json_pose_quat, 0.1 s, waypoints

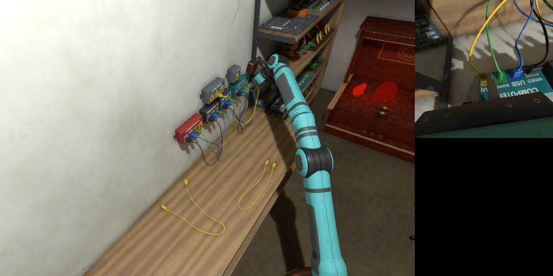R 915 -621 263, 65 7 -76, -11 99 0, 14. Camera 213 449 1037, 52 -51 -68, -73 -68 -6
{"arm": {"position": [0.915, -0.621, 0.263], "rotation": [0.348, -0.053, 0.936, 0.020], "gripper": 0.014}}

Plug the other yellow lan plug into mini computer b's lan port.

{"arm": {"position": [0.917, -0.621, 0.263], "rotation": [0.349, -0.052, 0.935, 0.019], "gripper": 0.000}}
